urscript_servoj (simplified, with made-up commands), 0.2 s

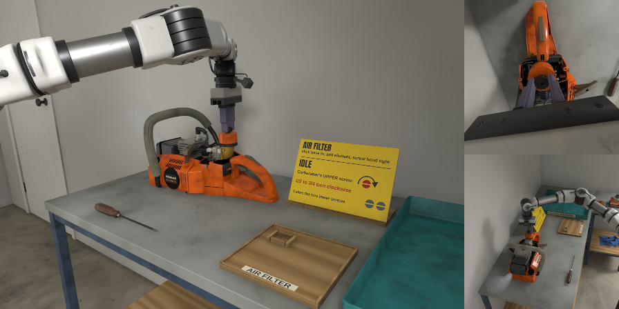R joints 14 103 -97 70 -76 88 114, 826 226 204, 1 0 -100, -86 -51 0, 26. Torso joints 677. Base. Camera 356 -638 364, 47 85 -24, 87 -49 -4
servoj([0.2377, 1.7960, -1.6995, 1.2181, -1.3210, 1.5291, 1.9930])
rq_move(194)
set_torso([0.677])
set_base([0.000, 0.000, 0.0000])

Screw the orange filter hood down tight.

servoj([0.2362, 1.8188, -1.7332, 1.2198, -1.2874, 1.5096, 2.4925])
rq_move(213)
